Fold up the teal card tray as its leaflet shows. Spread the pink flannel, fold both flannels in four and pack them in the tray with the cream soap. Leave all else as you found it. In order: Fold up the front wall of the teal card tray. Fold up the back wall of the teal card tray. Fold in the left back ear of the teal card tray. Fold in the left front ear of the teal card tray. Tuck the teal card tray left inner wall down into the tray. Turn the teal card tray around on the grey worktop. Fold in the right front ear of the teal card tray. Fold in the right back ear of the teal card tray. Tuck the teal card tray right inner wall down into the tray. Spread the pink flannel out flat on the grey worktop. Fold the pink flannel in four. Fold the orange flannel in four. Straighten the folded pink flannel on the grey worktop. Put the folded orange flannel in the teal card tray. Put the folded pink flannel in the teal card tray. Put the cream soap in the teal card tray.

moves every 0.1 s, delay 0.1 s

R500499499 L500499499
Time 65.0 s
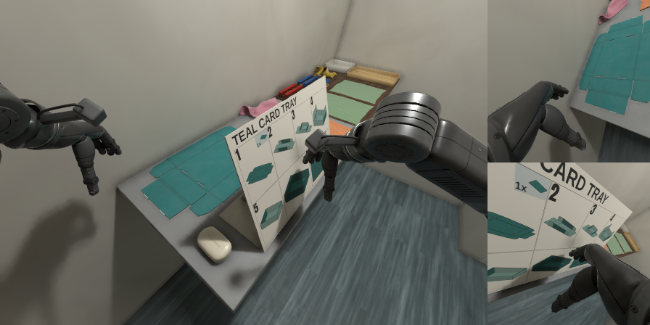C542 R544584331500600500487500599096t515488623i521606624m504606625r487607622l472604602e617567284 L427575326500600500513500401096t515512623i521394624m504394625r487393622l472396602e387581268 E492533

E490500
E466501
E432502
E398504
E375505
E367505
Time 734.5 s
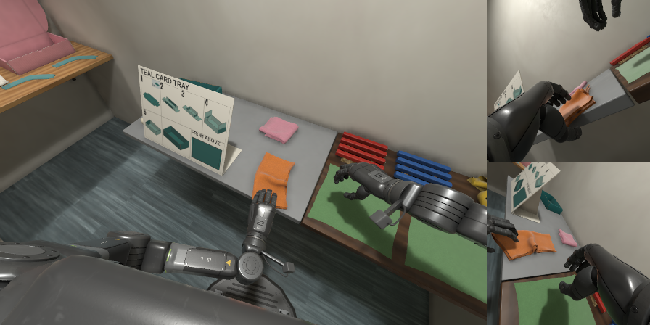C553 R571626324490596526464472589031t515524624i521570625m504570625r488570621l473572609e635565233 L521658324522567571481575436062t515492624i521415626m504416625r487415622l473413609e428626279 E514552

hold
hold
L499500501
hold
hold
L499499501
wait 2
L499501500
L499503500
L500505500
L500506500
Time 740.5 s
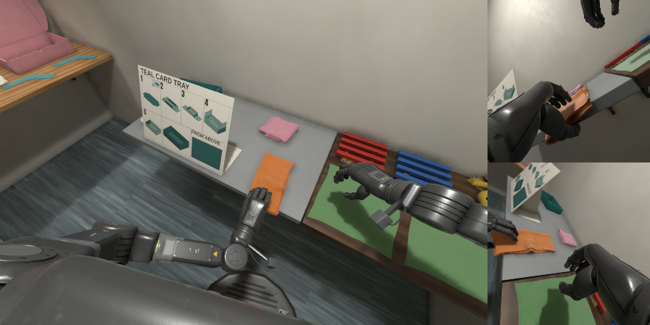C553 R571626324490596526464472589031t515524624i521570625m504570625r488570621l473572609e635565233 L518661328532564570473577442049t515485624i521421626m504421625r487421622l473419609e421622283 E514552

L498498498t500496500i500505500m500505500r500504500l500504500
L498498499t500499500i500501500m500501500r500504500l500504500
Lt500489499i500506499m500503499r500505500l500506500
Lt500499500i500501500m500501500r500501500l500501500
Lt500495500i500504500m500502500r500503500l500503500
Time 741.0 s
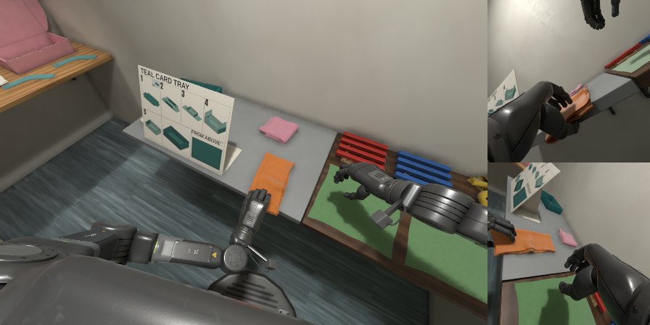C553 R571626324490596526464472589031t515524624i521570625m504570625r488570621l473572609e635565233 L517660328532564570473577442036t515478624i521428625m504426625r487428622l473426609e420622283 E514552

Lt500503500i500499500m500500501r500498500l500498500
Lt500502500i500499500
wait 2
L499499499t500498500i500502500m500503499r500502500l500502500
L499498498t500496500m500502499r500506500l500506500
L498498498t501485497i500508498m500505498r500506500
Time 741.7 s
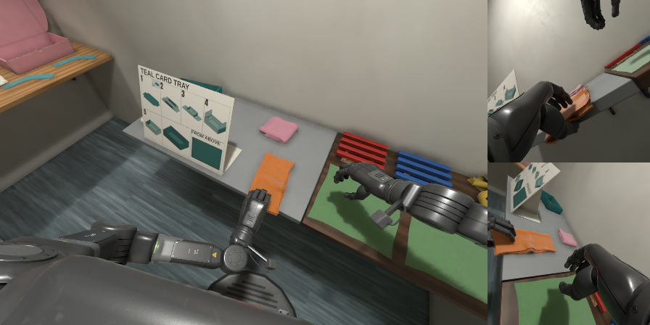C553 R571626324490596526464472589031t515524624i521570625m504570625r488570621l473572609e635565233 L517660328532564570473577442036t515478624i521428625m504428625r487428622l473426609e420622283 E514552

L498498498t500497500i500504500m500504500l500502500
L498498499t500498501i500503501r500503500l500503500
L498498498t499502502i500502501m500503501r500505500l500505500
L498498498t500499501i500504500m500504501
L498498498t500496500i500506500m500504500r500506500l500505500
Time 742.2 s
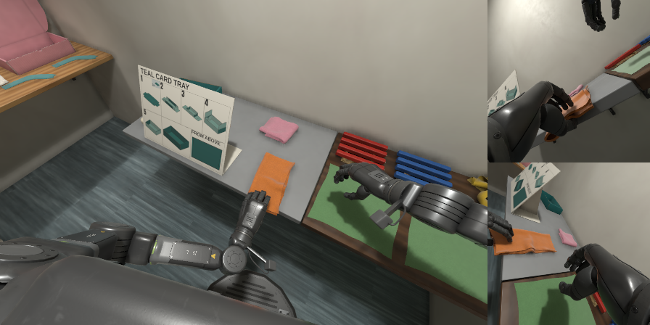C553 R571626324490596526464472589031t515524624i521570625m504570625r488570621l473572609e635565233 L517659327532564570473577442024t515472624i521434626m504433625r487435622l473433609e420622283 E514552

L498498498t500495500i500505500m500505500l500504500
L498498498t500495500i500505500m500505500r500505500l500505500
L498498498t500495500i500505500m500505500l500504500
L499498499t500497499i500502499m500501499r500503500l500504500
L499498499t501484495i500509497m500504498r500505500l499505500
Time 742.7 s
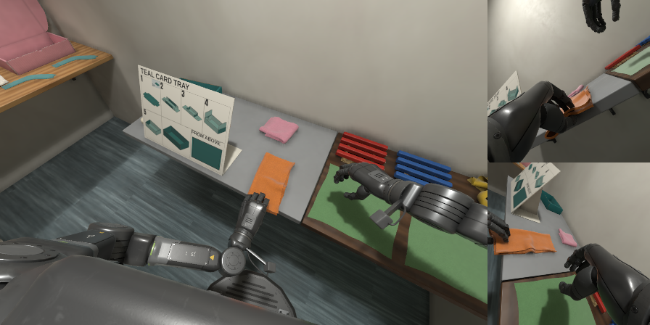C553 R571626324490596526464472589031t515524624i521570625m504570625r488570621l473572609e635565233 L516659326532564570473577442010t515466625i521441626m504441625r487442622l473440609e419622282 E514552

Lt503473489i499515494m500507497l500505500
Lt503472487i499516494m500509497
Lt503472486i499517493
Lt504471485i499518492m500508497r500501500l500501500
Lt503471485i498519492r500502500
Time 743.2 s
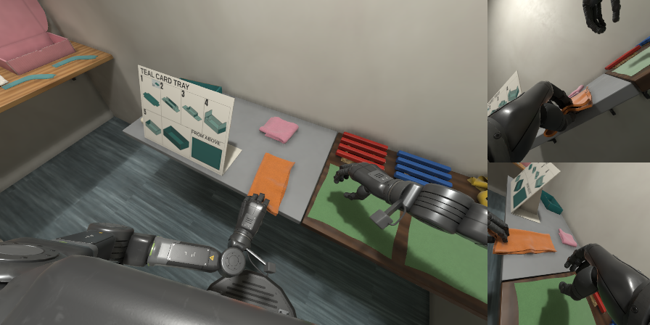C553 R571626324490596526464472589031t515524624i521570625m504570625r488570621l473572609e635565233 L516658325532564570473577442002t516460623i522443625m504443624r487447622l473445609e419622282 E514552

Lt503470485m501508497l499501500
Ll500501500
Li499520492m501509497l500501500
Lt504470484i500521491r500501500l500501500
Ll500501500
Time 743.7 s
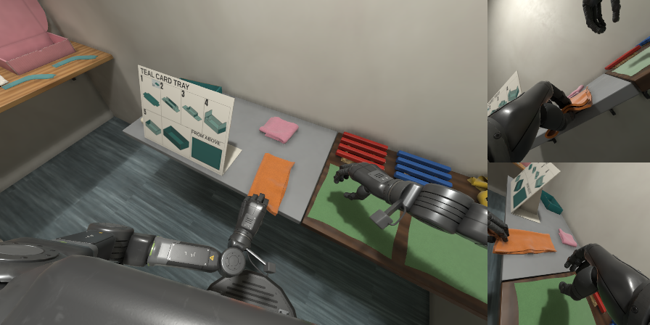C553 R571626324490596526464472589031t515524624i521570625m504570625r488570621l473572609e635565233 L516658325532564570473577442001t515459623i518442626m504444625r487448622l473446609e419622282 E514552

Li502522491m501509496r500501500l500501500
hold
Ll500501500
Lt502469484r500501500
Li493519492m500510496
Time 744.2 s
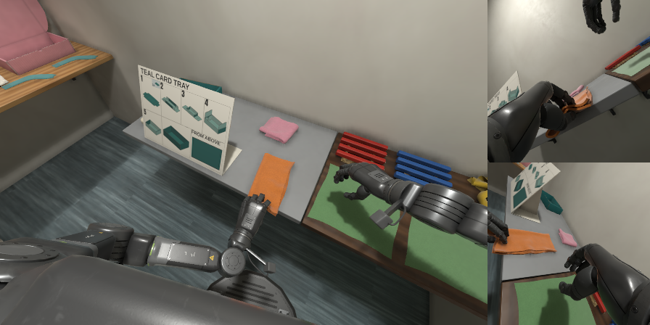C553 R571626324490596526464472589031t515524624i521570625m504570625r488570621l473572609e635565233 L516658325532564570473577442000t517459623i527445625m504444625r487449622l473448610e419622282 E514552

Li492518492l500501500
Li494519491r500501499
Lt505470484i499522490
Lt505470484r500501500
L499500501500501500500i496521491l500501500
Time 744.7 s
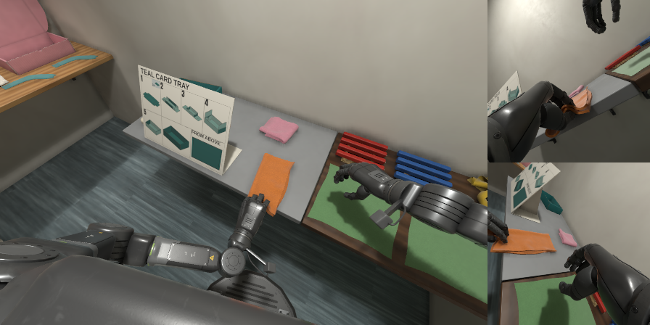C553 R571626324490596526464472589031t515524624i521570625m504570625r488570621l473572609e635565233 L516658325532564570473577442000t515458623i523444626m503444625r487451621l473449610e419622282 E514552

L497499501
L495499500499502500500
L494498500499503500500i499522490e491493506
L493498500499505501500
L492497500499505501500m502510495
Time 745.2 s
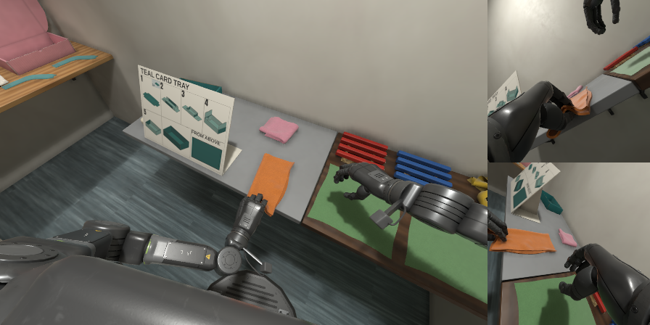C553 R571626324490596526464472589031t515524624i521570625m504570625r488570621l473572609e635565233 L515658325534565568471576442000t514458623i521443626m503445625r487451622l473450610e417621283 E514552

L492498499498505501500
L492497499498504500500
L493497500499504500500
L495497500500503500500
L496499500500502500500
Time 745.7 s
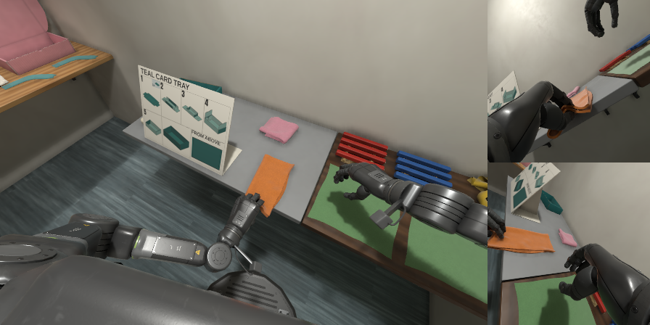C553 R571626324490596526464472589031t515524624i521570625m504570625r488570621l473572609e635565233 L512657325538566564466575443000t515458623i521443626m504445625r487451622l473450610e411616285 E514552

hold
hold
hold
L500496501498500501500
L500493502496500502500
L501488504494499504500
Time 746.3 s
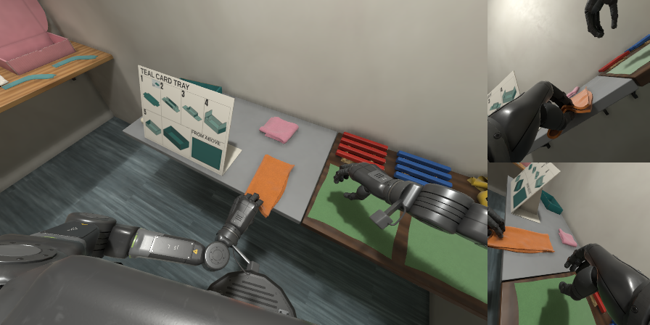C553 R571626324490596526464472589031t515524624i521570625m504570625r488570621l473572609e635565233 L511657324539567563465574443000t515458623i521443626m504445625r487451622l473450610e409615286 E514552

L501487504492499505500
L502486504491499505500
L502486505491499505500
L503486506491499506500
L503486506491499506500e505493516
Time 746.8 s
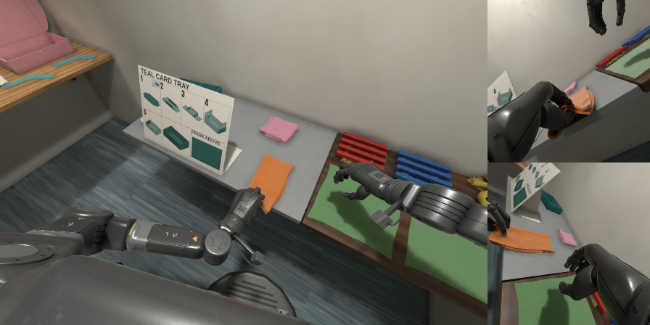C553 R571626324490596526464472589031t515524624i521570625m504570625r488570621l473572609e635565233 L512651326532577555461563433000t515458623i521443626m504445625r487451622l473450610e409613289 E514552

L503486507491499505500e506492517
L503487507491498505500
L503488507490498505500
L503488508490498505500
L504488509491499505500
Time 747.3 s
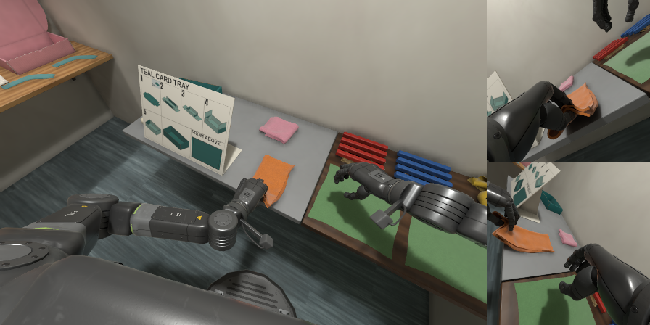C553 R571626324490596526464472589031t515524624i521570625m504570625r488570621l473572609e635565233 L513646329523588542458548423000t515458623i521444626m504445625r487451622l473450610e412610296 E514552

L505488510491499505500
L505489511491498505500
L505489512491498505500
L506491512491498505500
L506492513490498505500
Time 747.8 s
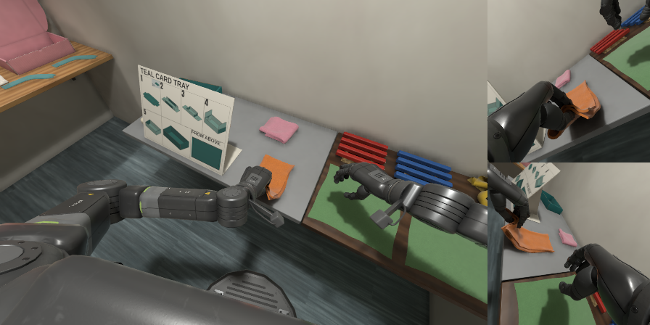C553 R571626324490596526464472589031t515524624i521570625m504570625r488570621l473572609e635565233 L515641333515595529456532416000t515458623i521444626m504445625r487451622l473450610e418606303 E514552

L507493514490498505500e516489517
L507493516491498505500
L508493518491498505500
L508494519491498504500
L507495517492499503500
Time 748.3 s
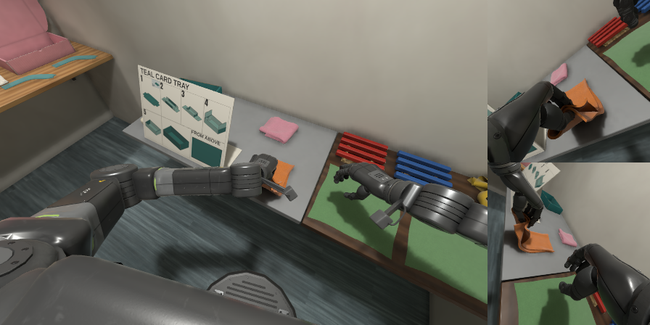C553 R571626324490596526464472589031t515524624i521570625m504570625r488570621l473572609e635565233 L519638340506599513457515411000t515458623i521444626m504445625r487451622l473450610e426602311 E514552

L505497512494499502500
L503498506
hold
L499499500500500500500
hold
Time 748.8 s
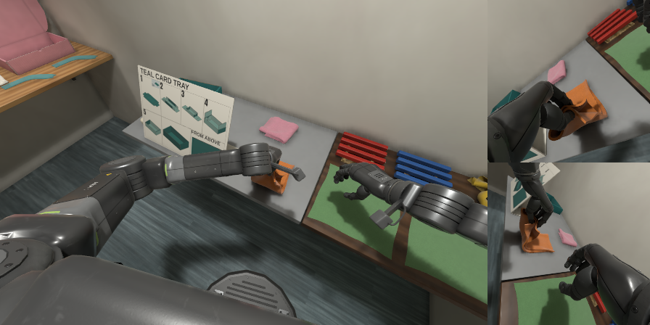C553 R571626324490596525464472589031t515524624i521570625m504570625r488570621l473572609e635565233 L521637345502600505458505409000t515458623i521444626m504445625r487451622l473450610e431600314 E514552

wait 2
L500499503499500500500
L502499506498499501500
L505500511496499502500
L507501514496499502500
L507502516495499502500
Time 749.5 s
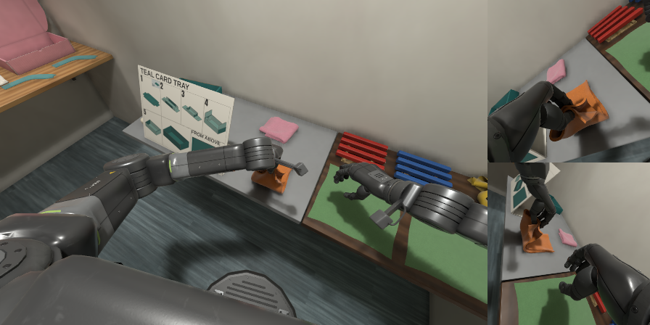C553 R571626324490596526464472589031t515524624i521570625m504570625r488570621l473572609e635565233 L523637348500600501459501409000t515458623i521444626m504445625r487451622l473450610e433599315 E514552

L507503515495498502500
L506504515495498502500e514493507
L506504514495499502500
L505504514495499502500
L506506513496498502500
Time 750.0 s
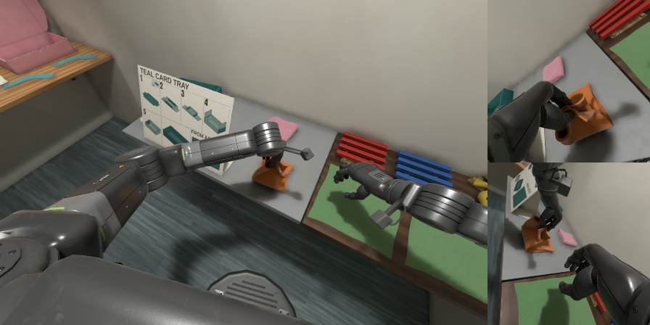C553 R571626323490596525464473589031t515524624i521570625m504570625r488570621l473572609e635564233 L526639355497600493461492408000t515458623i521444626m504445625r487451622l473450610e440596318 E514552

L506507513496498501500t505469484
L506509513496498501500
L505510512496498501500
L504511511496498502500
L504511510497499501500
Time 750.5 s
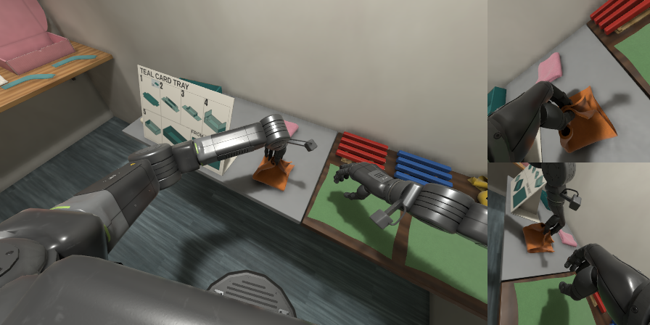C553 R571626323490596525464472589031t515524624i521570625m504570625r488570621l473572609e635564233 L529644361494599485464484408000t515458623i521444626m504445625r487451622l473450610e447595319 E514552

L504511510497500501500
L503510508498500501500
L502507506
L500503502499500500500
hold
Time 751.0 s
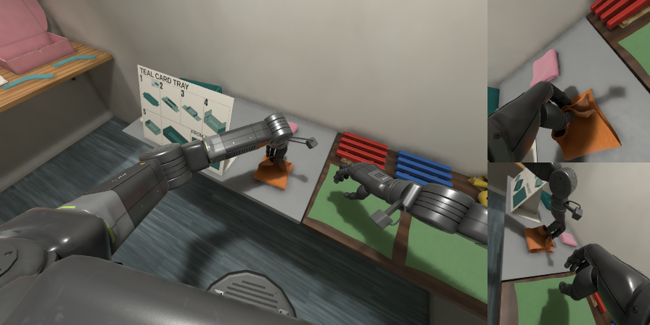C553 R571626323490596525464472589031t515524624i521570625m504570625r488570621l473572609e635564233 L531649365493598481465480408000t515458623i521444626m504445625r487451622l473450610e453594319 E514552

L498499499500500500500
hold
hold
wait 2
L500499501
L501500502
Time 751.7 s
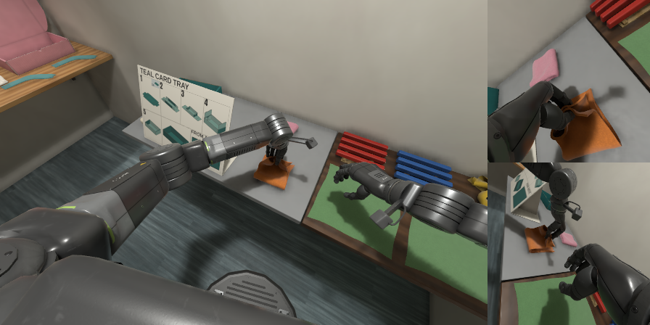C553 R571626323490596525464472589031t515524624i521570625m504570625r488570621l473572609e635564233 L531649365492598481465479409000t515458623i521444626m504445625r487451622l473450610e453595319 E514552

L501500503
L501500502
L501500502
L501500502
hold
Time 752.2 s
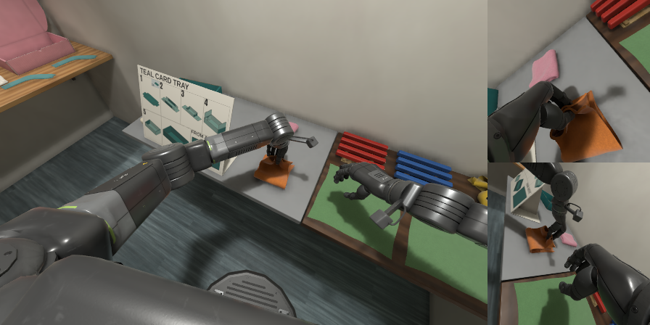C553 R571626323490596525464472589031t515524624i521570625m504570625r488570621l473572609e635564233 L532650367492598481465479409000t515458623i521444626m504445625r487451622l473450610e455594319 E514552

hold
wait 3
L498499499
L498499498
hold
hold
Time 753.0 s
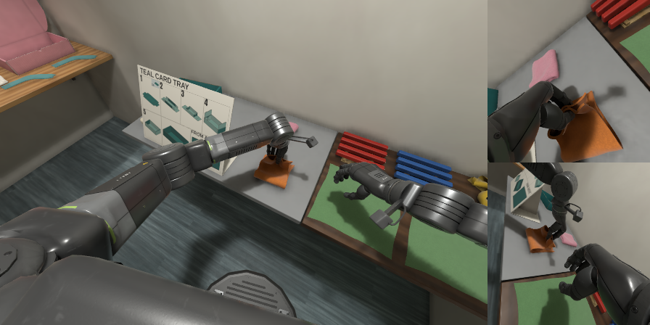C553 R571626323490596525464472589031t515524624i521570625m504570625r488570621l473572609e635564233 L532650367492598481465479409000t515458623i521444626m504445625r487451622l473450610e455594319 E514552

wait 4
L499498500501500499500
L500499501502500499500t504475488i498518493m501508497r500499500l499498500
L500499502504500498500t502491496i499507497m500502499r500493500l498492500
L500499502506500498500t501503500i500501499m500499500r500492500l500492500
L499498502507500497500t501511501i501494499m500492500r500487500l500490500
L500498502507500497500t501507501i500499499m501498500r500496500l501496500
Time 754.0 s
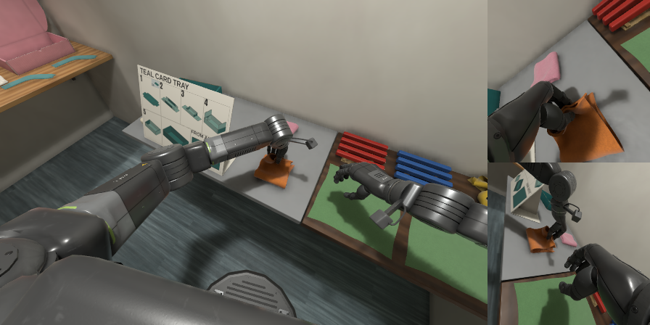C553 R571626323490596525464472589031t515524624i521570625m504570625r488570621l473572609e635564233 L532650368494599486465485408001t514459623i521442626m503444625r487446622l472444609e454595318 E514552

L500498503507500497500t501511501i500494499m501493500r500494500l500493500
L501497502507500497500t500504500i500498500m500498500r500498500l500496500
L500496503507500497500t500507500i500492500m500493500r500492500l500492500
L501494503508500497500t500501500i500497500m500498500r500497500l500497500
L501492504508500497500t500506500i500493500m500493500r500492500l500493500
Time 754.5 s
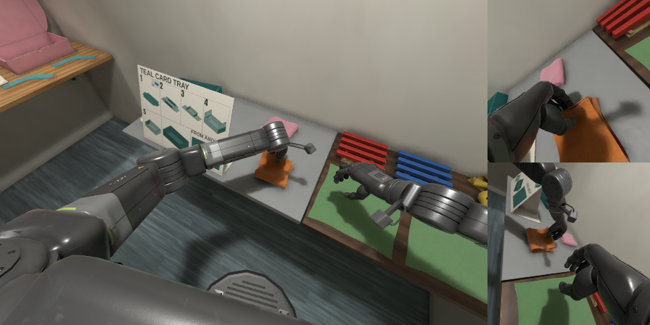C553 R571626323490596525464472589031t515524624i521570625m504570625r488570621l473572609e635564233 L533649369499600497464497407020t515471624i521437625m504436625r487437622l472434610e451597317 E514552

L502490504507500497500t500502500i500498500m500498500r500498500l500498500e496498501
L501488505506500498500t500507500i500493500m500493500r500493500l500493500e497496503
L501487505505500498500t500502500i500498500m500498500r500498500l500498500e499495503
L501485504504500498500t500507500i500493500m500493500r500493500l500493500
L501484503503500498500t500502500i500498500m500498500r500498500l500498500
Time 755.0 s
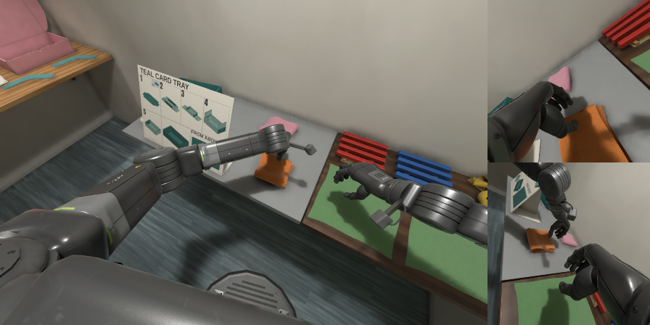C553 R571626323490596525464472589031t515524624i521570625m504570625r488570621l473572609e635564233 L534645372503600509464509407034t515477624i521429625m504429625r487428622l473427610e449596318 E514552

L500485501503500499500t500505500i500495500m500495500r500495500l500495500
L499486500
L499490500502499500500t500503500
L499495500
hold
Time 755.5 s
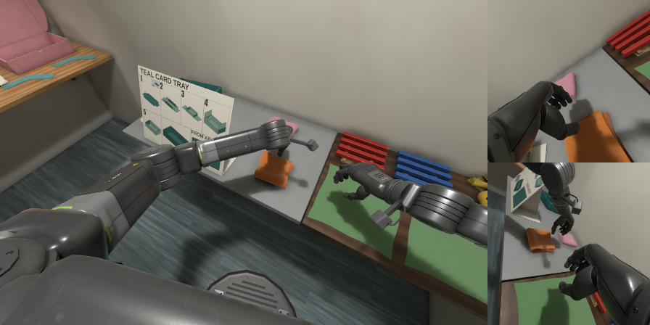C553 R571626323490596525464472589031t515524624i521570625m504570625r488570621l473572609e635565233 L535639374505599513465514407044t515482624i521423625m504423625r487423622l473421610e448595319 E514552

hold
hold
R499498499
Re501502499 L499498499e499502502
Re501504498 Le498505504
Re502507498 Le498508505
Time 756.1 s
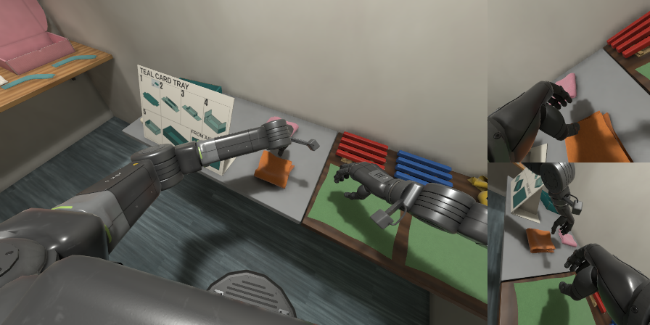C553 R571625323490596525464472589031t515524624i521570625m504570625r488570621l473572609e635564232 L535638373505599513465514407045t515483624i521423625m504423625r487423622l473421610e448594319 E514552

R499497500e502509498 L499497500e498510505
Re502511497 Le499512506
Re502513497 Le499514507
Re502514497 Le499515508
Re502514498 Le499515508
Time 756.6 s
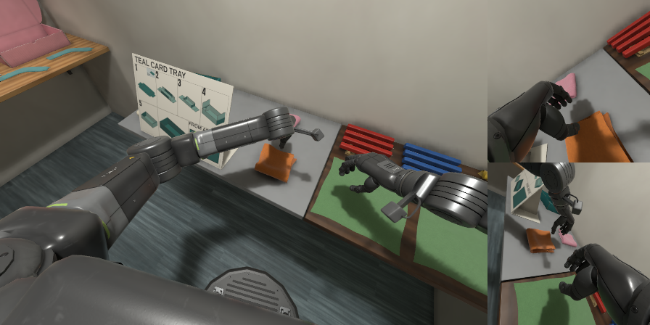C553 R571616322490596525464472589031t515524624i521570625m504570625r488570621l473572609e635560230 L534628372505599513465514407045t515483624i521423625m504423625r487423622l473421610e447591320 E514552

R499498499e502514498 Le500513508
R499499499e502513498 L499499499e500513507
Re502511499 Le500512506
R499500500 L498500499
Re501506500 Le500505503
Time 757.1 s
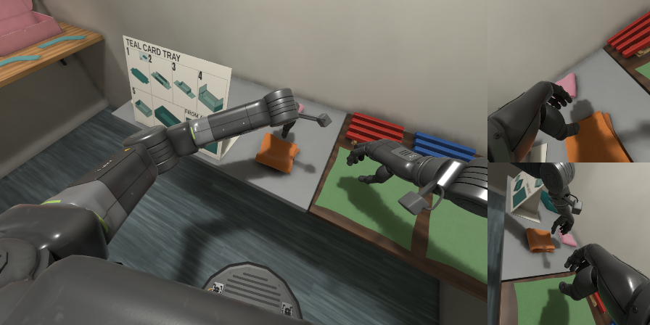C555 R570606318490596526464472589031t515524624i521570625m504570625r488570621l473572609e635556226 L534618368505599513465514407045t515483624i521423625m504423625r487423622l473421610e446587320 E514552

hold
hold
hold
hold
hold
L497500494499501500500t500502500i500499500m500499500r500499500l500498500
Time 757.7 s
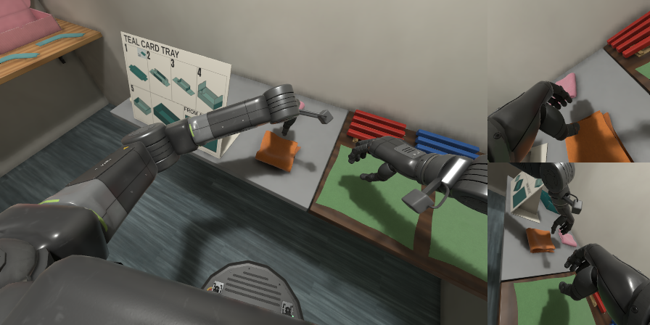C555 R570604318490596526464472589031t515524624i521570625m504570625r488570621l473572609e635556226 L533617368505599513465514407045t515483624i521423625m504423625r487423622l473421610e446587320 E514552

L494500488498502500500t500503500i500498500m500498500r500497500l500497500
L491500481497502501500t500504500i500497500m500497500r500496500l500496499
L489500477496502501500t500502500r500498500l500498499
L488501475495503502500t500504500i500496500m500496500r500496500l500496500
L488502476495503502500t500502500i500498500m500498500r500498500l500498500
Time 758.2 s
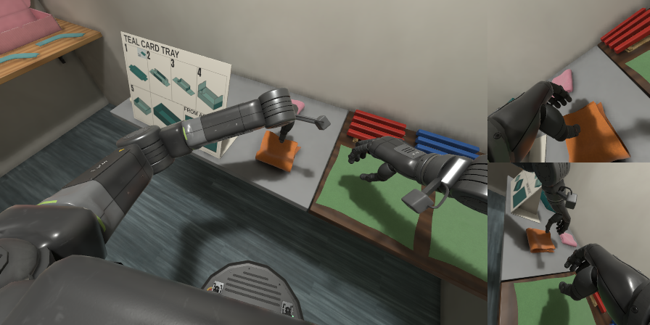C555 R570604318490596525464472589031t515524624i521570625m504570625r488570621l473572609e636556226 L530617360504600509463510408051t515486624i521420625m504420625r487420622l473417609e443588320 E514552

R499499499 L488503477495503502500t500505500i500495500m500495500r500495500l500496500
L489504478495502502500t500502500i500498500m500498500r500498500l500499500
L489505480495502502500t500505500i500495500m500495500r500495500l500498500
L490507480495503502500t500502500i500498500m500498500r500498500l500499500
L490511481494503503500t500506500i500494500m500494500r501494500l500495499
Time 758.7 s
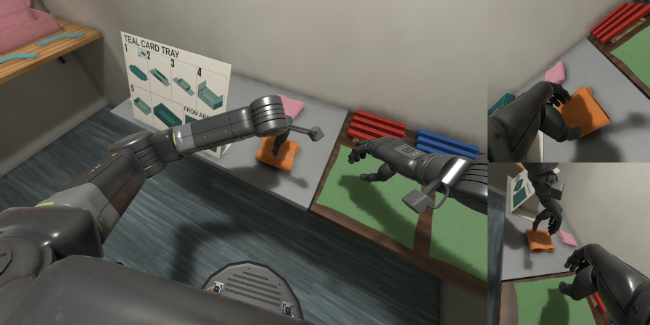C555 R570604318490596525464472589031t515524624i521570625m504570625r488570621l473572609e636556226 L525620349501600501458501409062t515492624i521415625m504415625r487414622l473413609e438591318 E514552

L490514484494503503500t500502500i500498500m500498500r501498500l500497500e492503497
L492515487494502502500t500505500i500495500m500495500r500495500l500496499e494502498
L494512491496502502500l500497499
L496509494
L498505498
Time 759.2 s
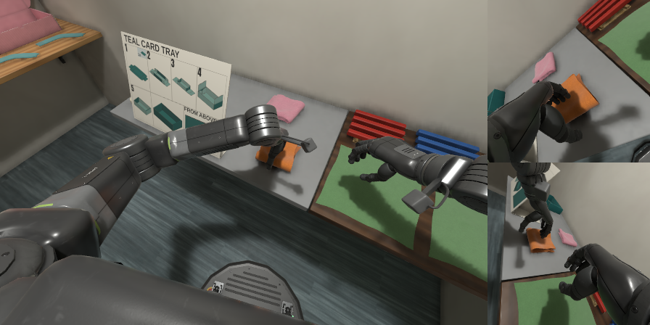C555 R570604318490596525464473589031t515524624i521570625m504570625r488570621l473572609e636556226 L522626343496600493455492411073t514497624i521409625m504409625r487408622l473407608e435592317 E514552

L499505499
L499506500
L499507499
L498507500
L499507499
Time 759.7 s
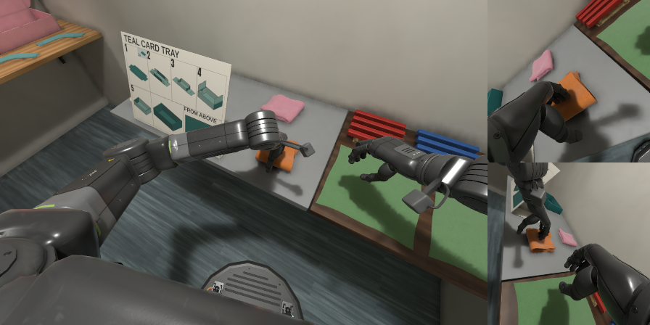C555 R570604318490596525464472589031t515524624i521570625m504570625r488570621l473572609e636556226 L522629342496600492455491411074t514498624i521408625m504409625r487408622l473406608e434594316 E514552

L499507499
L499506499
L499504500
hold
L499501499
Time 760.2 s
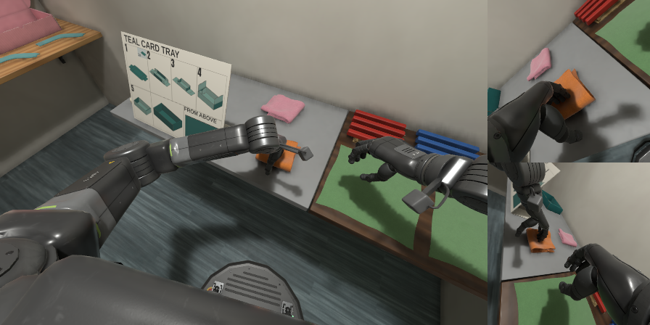C555 R570604318490596526464472589031t515524624i521570625m504570625r488570621l473572609e636556226 L521632343496600493455492411074t514498624i521409625m504409625r487408622l473406608e434595315 E514552

Lm500499500
Li499499500
L499500500499500500500
hold
hold
L498500499
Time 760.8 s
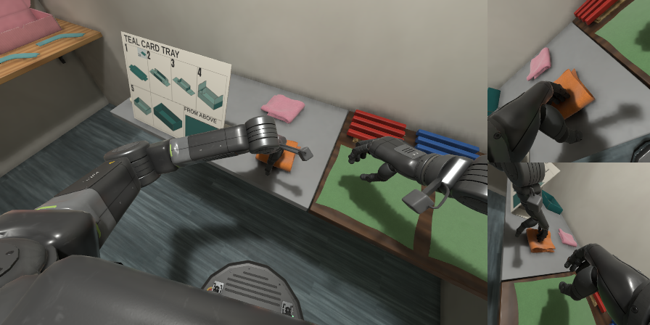C555 R570604318490596525464472589031t515524624i521570625m504570625r488570621l473572609e636556226 L522633342496600492455491411075t514498624i521408625m504408625r487408622l473406608e434595315 E514552

L496500498
L495500498
L495500498i500501500
L495500497
L495500496r500500499
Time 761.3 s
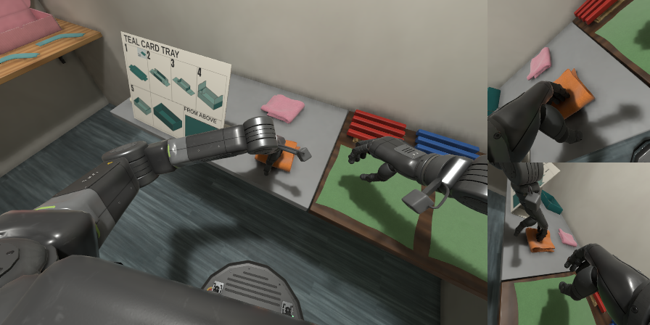C555 R570604318490596525464472589031t515524624i521570625m504570625r488570621l473572609e636556226 L520633342496600492454491411076t514498624i521407625m504408625r487407622l473406608e433595315 E514552

L494500496i501501500
L494500496
L493500496
L493500495
L492500495500501500500i500502500r500500501
